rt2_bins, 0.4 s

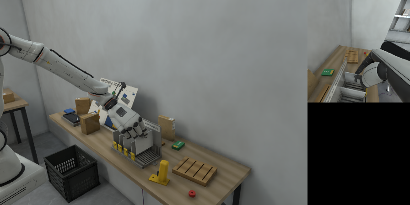R 526 -381 139, 45 -19 -87, -37 -93 1, 0, tips 21 56 176, 23 76 178, 9 64 89, -15 60 80, -31 60 72. Base. Camera -225 -934 643, 79 51 -35, 54 -84 -3

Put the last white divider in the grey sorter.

0 129 126 121 128 128 128 254 129 128 128 128 128 128 128 128 128 128 129 127 128 128 128 128 128 128
